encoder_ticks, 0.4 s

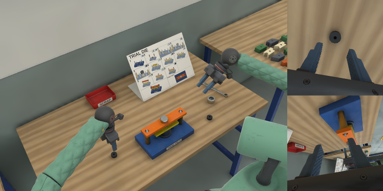R joints 69 58 -48 120 114 -76 -29, 649 -181 213, 2 71 -70, -100 2 -1, 48. L joints 102 70 -94 124 -83 94 -25, 615 353 97, 0 0 -100, -98 -17 0, 48. Torso joints 498. Base. Camera -199 480 1147, 68 -27 -68, -42 -91 -7
2838,2712,1501,3409,3345,1183,1717,48,3212,2842,979,3461,1107,3114,1759,48,498,0,0,2048

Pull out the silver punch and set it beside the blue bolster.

2946,2647,1396,3395,3360,1180,1733,48,3212,2842,979,3462,1107,3114,1759,48,498,0,0,2048
